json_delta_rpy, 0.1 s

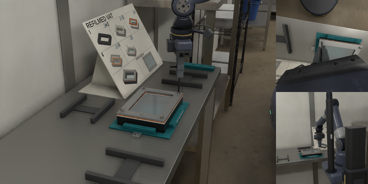R 471 113 981, 1 0 -100, -43 90 0, 4. Base. Camera 220 1150 1382, 33 -85 -40, -94 -35 -1

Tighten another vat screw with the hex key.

{"arm": {"grip": 0.00}}
